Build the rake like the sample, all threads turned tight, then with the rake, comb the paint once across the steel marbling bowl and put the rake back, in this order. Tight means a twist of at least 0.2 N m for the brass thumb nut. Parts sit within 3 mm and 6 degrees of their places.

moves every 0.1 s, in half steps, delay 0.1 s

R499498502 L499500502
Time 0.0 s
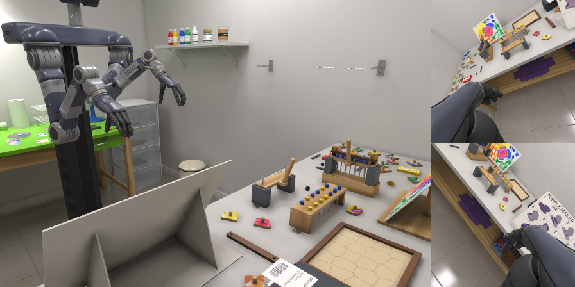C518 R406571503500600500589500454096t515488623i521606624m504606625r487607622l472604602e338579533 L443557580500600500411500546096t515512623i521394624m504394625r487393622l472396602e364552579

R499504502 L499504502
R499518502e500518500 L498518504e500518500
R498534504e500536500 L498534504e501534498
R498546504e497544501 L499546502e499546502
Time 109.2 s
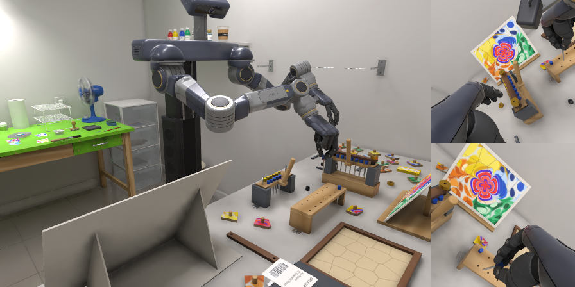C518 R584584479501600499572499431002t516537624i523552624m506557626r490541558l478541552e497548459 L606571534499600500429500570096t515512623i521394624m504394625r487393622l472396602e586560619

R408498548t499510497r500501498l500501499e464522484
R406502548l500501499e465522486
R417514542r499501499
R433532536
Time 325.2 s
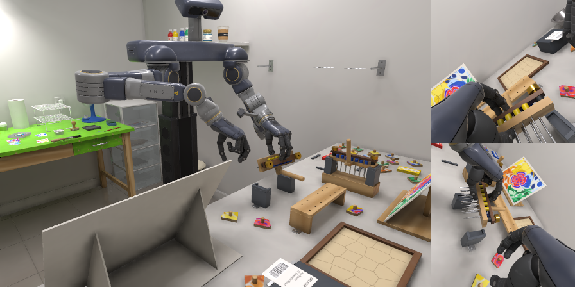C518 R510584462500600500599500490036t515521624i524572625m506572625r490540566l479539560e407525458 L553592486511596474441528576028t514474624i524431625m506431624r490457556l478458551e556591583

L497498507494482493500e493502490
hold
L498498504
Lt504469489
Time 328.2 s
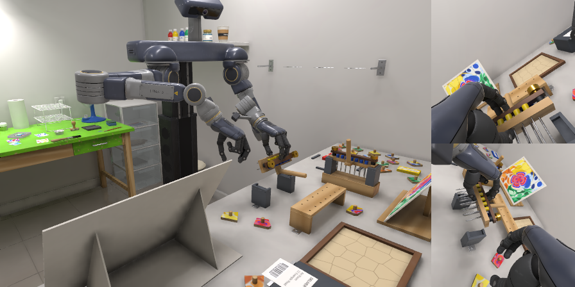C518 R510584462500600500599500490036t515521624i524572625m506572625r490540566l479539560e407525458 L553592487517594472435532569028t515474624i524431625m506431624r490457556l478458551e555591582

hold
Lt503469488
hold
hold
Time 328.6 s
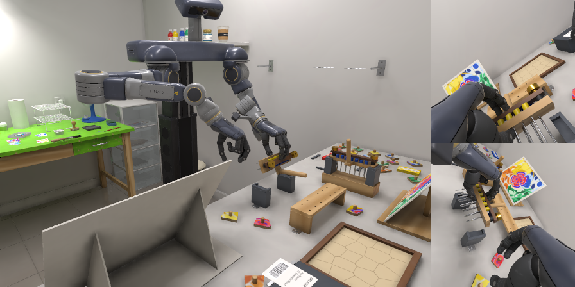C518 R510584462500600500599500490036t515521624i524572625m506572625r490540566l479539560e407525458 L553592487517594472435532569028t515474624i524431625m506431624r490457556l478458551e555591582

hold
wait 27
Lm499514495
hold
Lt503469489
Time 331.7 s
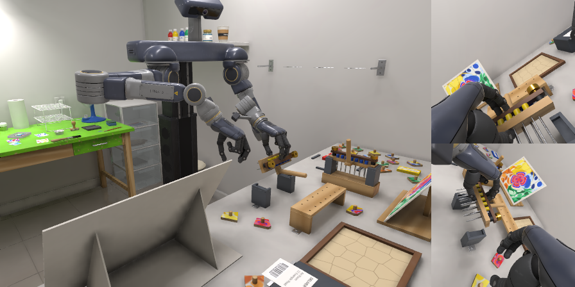C518 R510584462500600500599500490036t515521624i524572625m506572625r490540566l479539560e407525458 L553592487517594472435532569028t515474624i524431625m506431625r490457556l478458551e555591582

hold
L500498504498498499500m500515494
L498500504494498495500
L496504505490498489500
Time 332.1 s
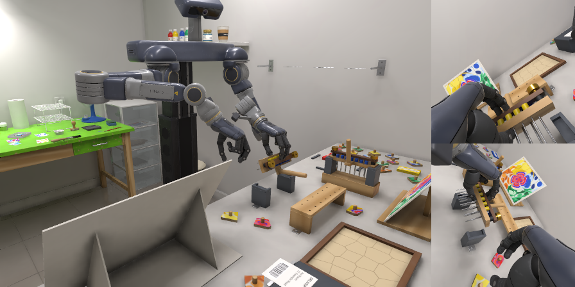C518 R511584462500600500599500490036t515521624i524572625m506572625r490540566l479539560e407525458 L553592487519594471435534567028t515474624i524431625m507431625r490457556l478458551e554592583

L493508506483498484500
L494512508479498479500
L493514510476498476500e443522562
L493514510476500476500e453514560
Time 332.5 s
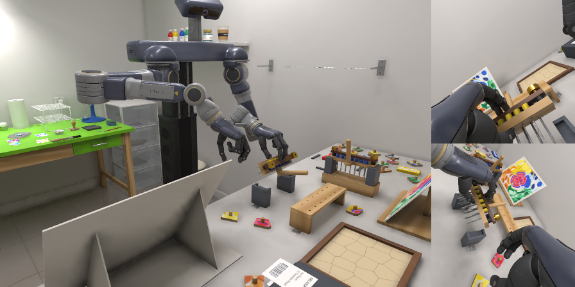C518 R510584462500600500599500490036t515521624i524572625m506572625r490540566l479539560e407525458 L552595487533585458440553560028t515474624i524431625m507431625r490457556l478458551e544596594

L492512507474500475500
L492514507474500475500
L493516510474500475500
L495516511476500476500
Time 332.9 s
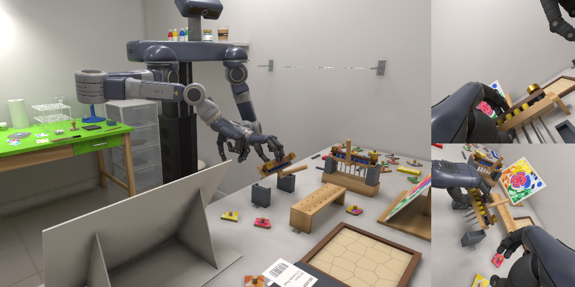C518 R510584462500600500599500490036t515521624i524572625m506572625r490540566l479539560e407525458 L551598488547568443452573548028t515474624i524432625m507431625r490457556l478458551e548595601

L496516509475500478500t503469488
L494516508473500477500e512496497
L494516508474500475500
L495516506476500476500
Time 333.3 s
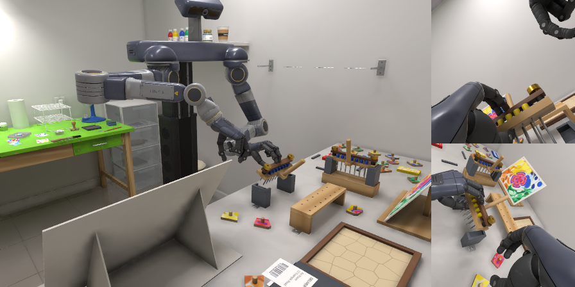C518 R510584462500600500599500490036t515521624i524572625m506572625r490540566l479539560e407525458 L550601489557546432467589533028t515474624i524432625m507431625r490457556l478458551e552593600

L495514506477500479500
L495516506480500482500
L498524505487500490500
L498528505495500496500
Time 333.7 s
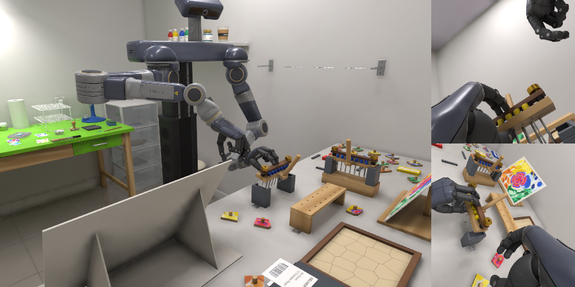C518 R511584462500600500599500490036t515521624i524572625m506572625r490540566l479539560e407525458 L549605489562529427479596520028t515474624i524432625m507431625r490457556l478458551e550594598

L498516505
hold
hold
hold
hold
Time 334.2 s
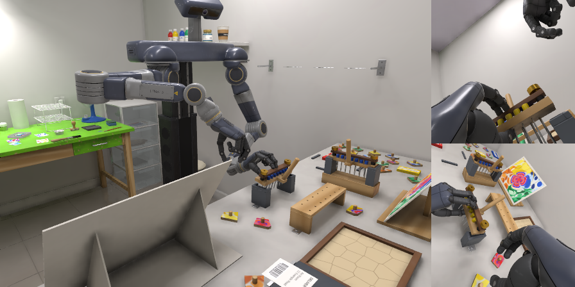C518 R510584462500600500599500490036t515521624i524572625m506572625r490540566l479539560e407525458 L549607490562528427479596520028t515474624i524432625m507431625r490457556l478458551e549595597

hold
hold
hold
hold
hold
Lt504469489
hold
hold
hold
hold
Lt504469488
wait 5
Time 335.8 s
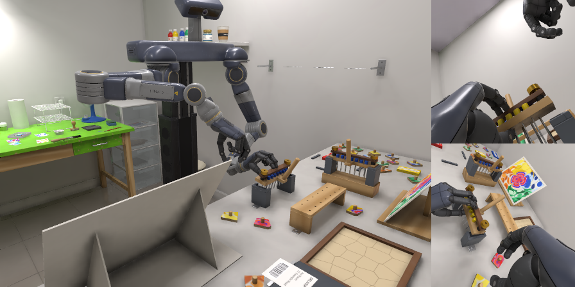C518 R510584462500600500599500490036t515521624i524572625m506572625r490540566l479539560e407525458 L549607490562528427479596520028t515474624i524432625m507431625r490457556l478458551e549595597

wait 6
L499498502497500501500
L500500500494502504500
L499502502
L499504502
L499506502i498516495
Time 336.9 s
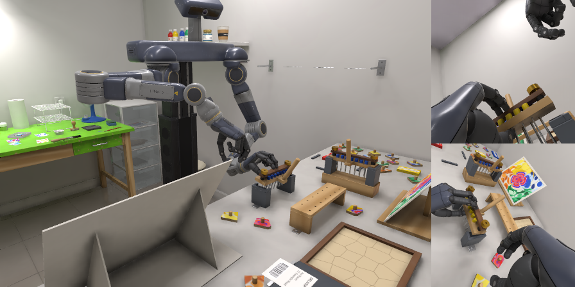C518 R510584462500600500599500490036t515521624i524572625m506572625r490540566l479539560e407525458 L549608489561528426478596517028t515474624i524432625m507431625r490457556l478458551e549595597

L498506504
L500504504
L502500505
L504498506
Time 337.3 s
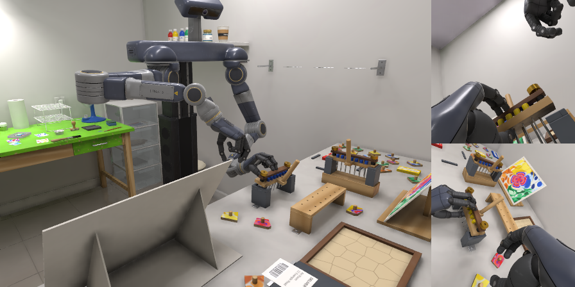C518 R510584462500600500599500490036t515521624i524572625m506572625r490540566l479539560e407525458 L549609490561528426478596518028t515474624i524432625m507431625r490457556l478458551e549595597

L504498506
L502500505501500498500
L500502504503500497500
L499502502504500495500
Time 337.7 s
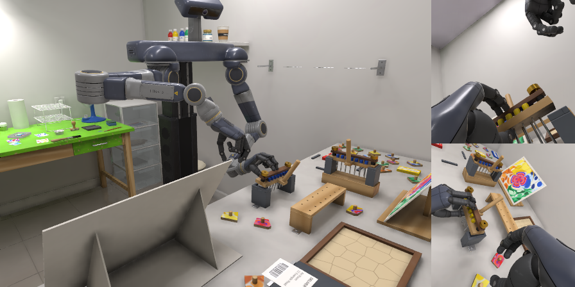C518 R510584462500600500599500490036t515521624i524572625m506572625r490540566l479539560e407525458 L550610490561528426479596519028t515474624i524432625m507431625r490457556l478458551e550595597

L499502502
L502500501501500498500e490504502
L503500499e490504502
L503500497
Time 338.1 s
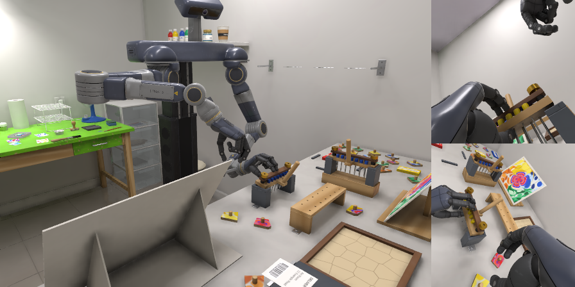C518 R511584462500600500599500490036t515521624i524572625m506572625r490540566l479539560e407525458 L550610490562528427480596520028t515474624i524432625m507432625r490457556l478458551e548595597

L503500497499500497500
L502502501495500496500
L499506502492500494500t503469489
L499506502493500492500
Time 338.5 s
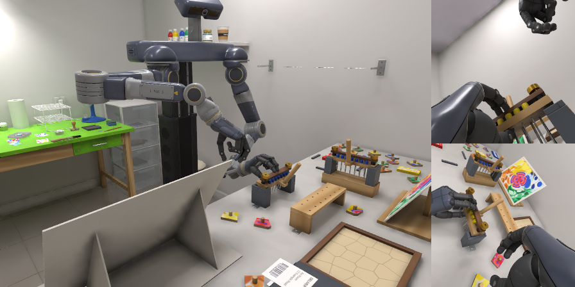C518 R510584462500600500599500490036t515521624i524572625m506572625r490540566l479539560e407525458 L550611489562525426482597518028t515474624i524432625m507432624r490457556l478458551e547596596

L498506504493500492500
hold
hold
L501500503498500499500
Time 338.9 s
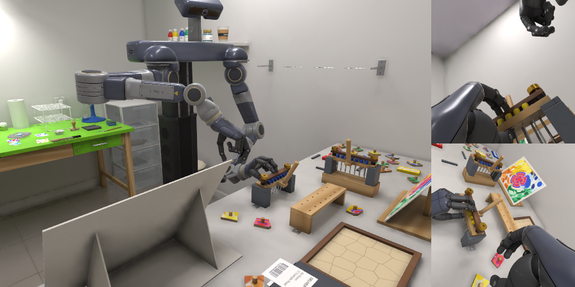C518 R510584462500600500599500490036t515521624i524572625m506572625r490540566l479539560e407525458 L550612489563520425486598514028t515474624i524432625m507432624r490457556l478458551e546596595

hold
hold
hold
hold
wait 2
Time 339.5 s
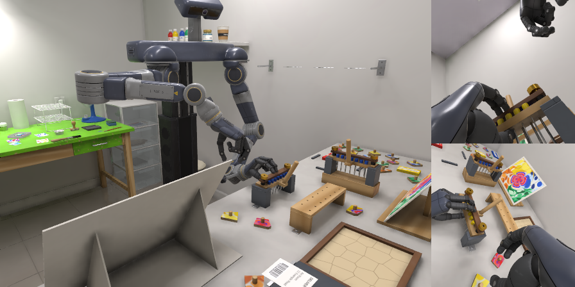C518 R510584462500600500599500490036t515521624i524572625m506572625r490540566l479539560e407525458 L550612489563519425487598514028t515474624i524432625m507432624r490457556l478458551e546596595

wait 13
Lm498514495
hold
Lm499514495
hold
hold
hold
hold
hold
hold
hold
hold
hold
hold
hold
hold
Lt503469488
hold
hold
hold
hold
hold
hold
hold
hold
hold
hold
hold
hold
Lt503469489
hold
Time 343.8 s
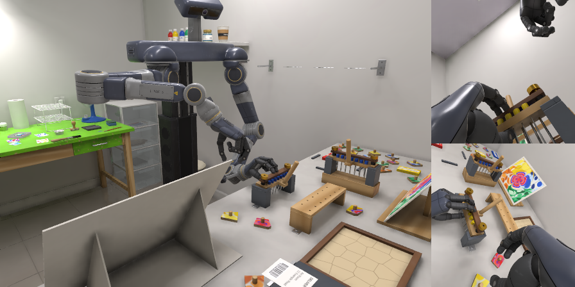C518 R510584462500600500599500490036t515521624i524572625m506572625r490540566l479539560e407525458 L550612489563519425487598514028t515474624i524432625m506432625r490457556l478458551e546596595

L499500502
L501502503
L501504503
L500504504
L501504503
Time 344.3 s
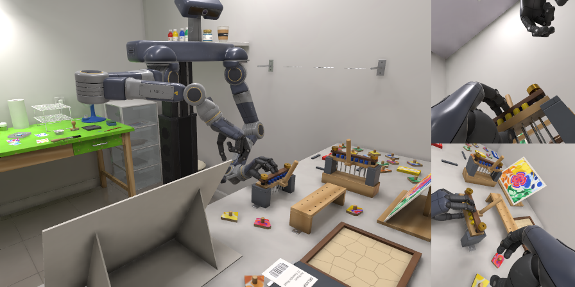C518 R510584462500600500599500490036t515521624i524572625m506572625r490540566l479539560e407525458 L550612490563518425487598513028t515474624i524432625m506431625r490457556l478458551e545596595

L501504503
hold
hold
Lt503470489
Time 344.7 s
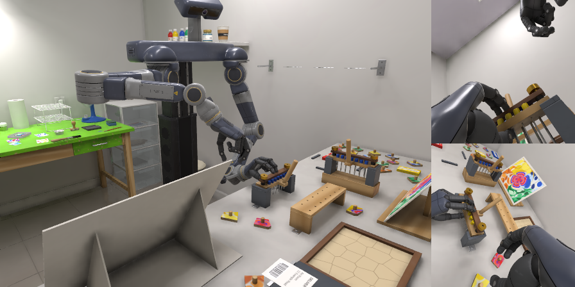C518 R510584462500600500599500490036t515521624i524572625m506572625r490540566l479539560e407525458 L550612490564518425488598513028t515474624i524431625m506431625r490457556l478458551e545596595

L501500503500500500500
hold
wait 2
L501498503500500500500
hold
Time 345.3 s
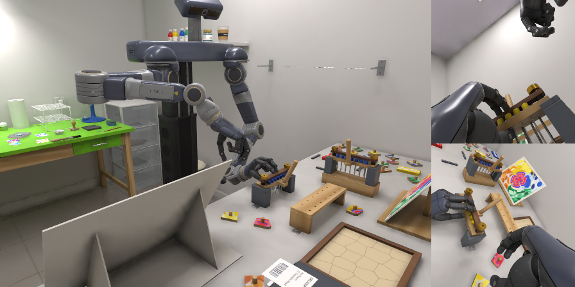C518 R510584462500600500599500490036t515521624i524572625m506572625r490540566l479539560e407525458 L550612490564517425488598513028t515474624i524431625m506431625r490457556l478458551e545596595

hold
hold
Lt502475492i498514496m500512496
Lt501490498i499505499m500505499
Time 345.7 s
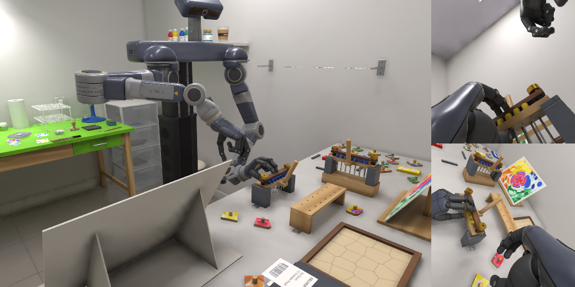C518 R510584462500600500599500490036t515521624i524572625m506572625r490540566l479539560e407525458 L550612490564517425488598513028t515474624i524431625m506431625r490457556l478458551e545596595

Lt500501500i500499500m500499500
Lt500502500i500498500m500498500
L501500503t500502500i500497500m500497500
Lt500503500i500496500m500496500
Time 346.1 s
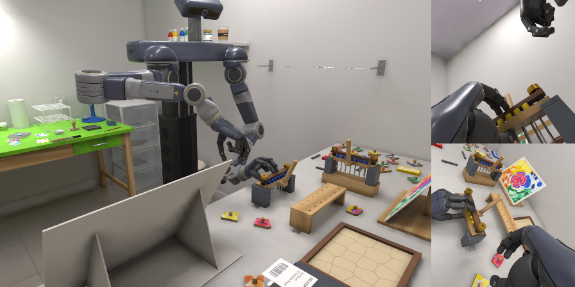C518 R510584462500600500599500490036t515521624i524572625m506572625r490540566l479539560e407525458 L550612490564518425488598513034t515478624i524429625m506429625r490457556l478458551e545596595

Lt500507499i500494500m500493500r500500503l500501501
Lt500507499m500496500r500502506l501502505
Lt500505500r500501504l500502504
Lt500500501r500502505l501502504
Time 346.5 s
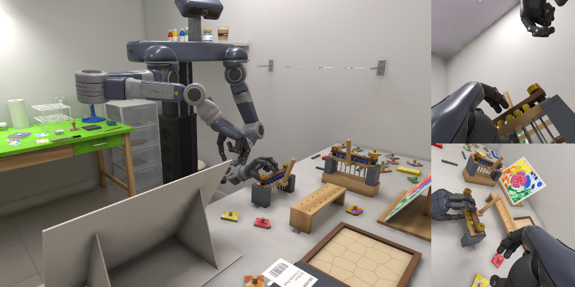C518 R510584462500600500599500490036t515521624i524572625m506572625r490540566l479539560e407525458 L550612490564518425488598513047t515485624i524423625m506424625r490458561l478460555e545596595

Lr500502503l501502503
Lt500498500r500502503
Lr500500502l500500502
Lr500500502
hold
Ll500499501
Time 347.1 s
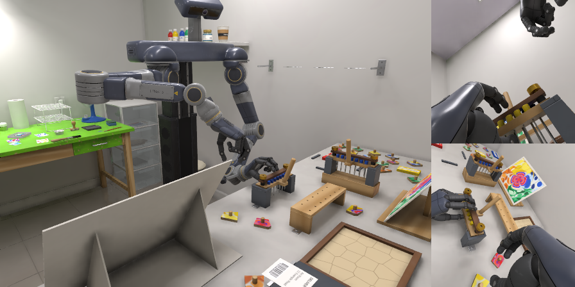C518 R510584462500600500599500490036t515521624i524572625m506572625r490540566l479539560e407525458 L550612490564518425488598513045t515483624i524423625m506424625r490460566l478462558e545596595

L498500504
L495502506502500501500
L494502508
L495500511
L492500514
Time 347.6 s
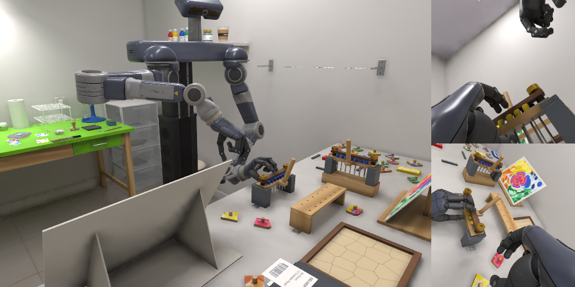C518 R510584462500600500599500490036t515521624i524572625m506572625r490540566l479539560e407525458 L549613491563519425487598514045t515483624i524423625m506424625r490460566l478461559e546596595

L488498517
L485498518
L485496518
L484492521
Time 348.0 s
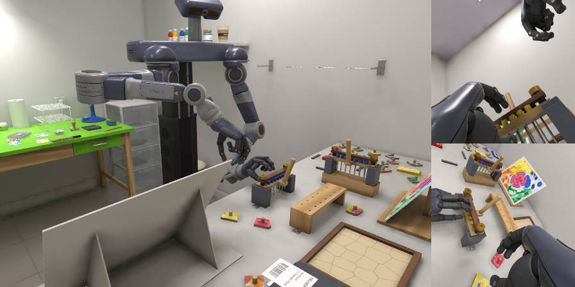C518 R510584462500600500599500490036t515521624i524572625m506572625r490540566l479539560e407525458 L546613494563519425487598514045t515483624i524423625m506424625r490460566l478461559e547596596

L480488524
L483474523
L489460519
L494454517
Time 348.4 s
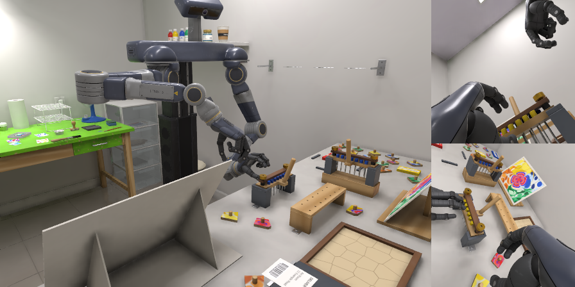C518 R510584462500600500599500490036t515521624i524572625m506572625r490540566l479539560e407525458 L543609498563519425487598514045t515483624i524423625m506424625r490460566l478461559e551594597

L498458514
L498474510
Le498500505
L499498502500500500500
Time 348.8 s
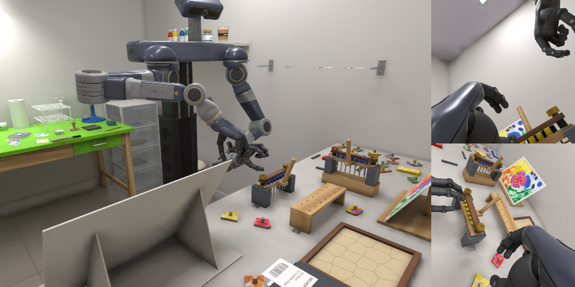C518 R511584462500600500599500490036t515521624i524572625m506572625r490540566l479539560e407525458 L542602500563519425487598514045t515483624i524423625m506424625r490460566l478461559e554592598

hold
Lt500497500i500504500m500503500
R503500503499494502500 Lt500496500i500502500m500501500
R508500506500486500500 Lt501486498i499507499m500506499r500499498l501500499
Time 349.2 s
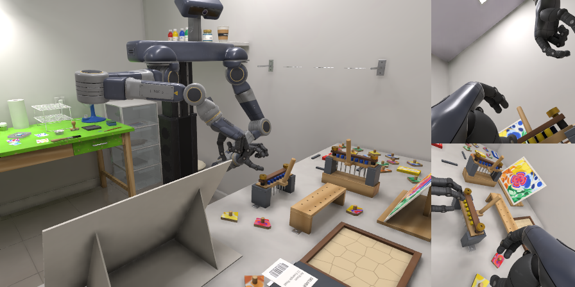C518 R510584462500600500600500490036t515521624i524572625m506572625r490540566l479539560e407525458 L542602500563519425487598514042t515482624i524425625m506425625r490460566l478461559e554592599

R511500509500478500500 Lt500499500i500501500m500501500r500500501l501500500
R515502511500472500500 Lt501489498i499507499m500506499r500500499l500500499
R517502512500466500500 Lt499505501i500499500m500500501r500500501l500500501
R518502513500464500500
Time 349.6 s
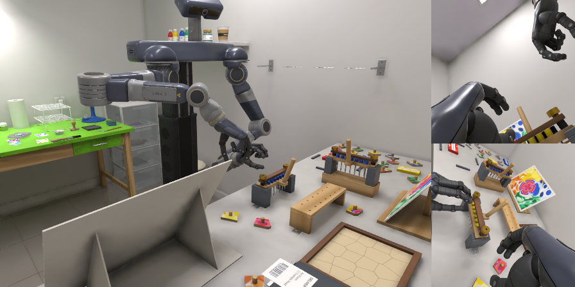C518 R513584464500600500600500508036t515521624i524572625m506572625r490540566l479539560e411529456 L542602500563519425487598514028t516473623i523430625m506429624r490460565l479461559e554592598

R520504514500464500500e533516484 Lt499506501
R518504513498464499500e535512485 Lm500499500
R519502511498462499500 L503496503504498506500
R519502511500462500500 L506490505508496510500
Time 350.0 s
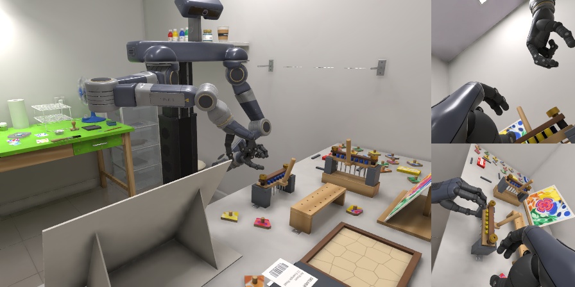C518 R517585466500600500594500535036t515521624i524572625m506572625r490540566l479539560e418532453 L542602500564520425487598514035t515478624i523428625m506428625r490460566l479461560e554593599

R518504513500464500500 L508486506513496515500
R518504513500464500500 L513484506517494521500
R518502513500464500500e545508488 L514480508520494524500
R518502513500464500500e547506488 L514478508522492525500
